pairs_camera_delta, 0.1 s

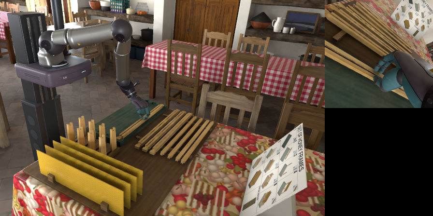R -115 50 1454, 0 89 45, 87 23 -45, 11, tips 15 37 122, 23 62 124, 6 65 124, -10 43 56, -22 42 50. Base. Camera 1526, 5 -89 -45

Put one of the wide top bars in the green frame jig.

position x=+0 y=+3 z=+1 rotation rx=-0.1 ry=+0.0 rz=+0.0 grip=-11 thumb thumb_x=+1 thumb_y=+6 thumb_z=-2 index index_x=+0 index_y=-2 index_z=-1 middle middle_x=+0 middle_y=-5 middle_z=-2 ring ring_x=+0 ring_y=-1 ring_z=+1 little little_x=+1 little_y=-1 little_z=+1 | base forward=+0 left=+0 turn_left=+0.0
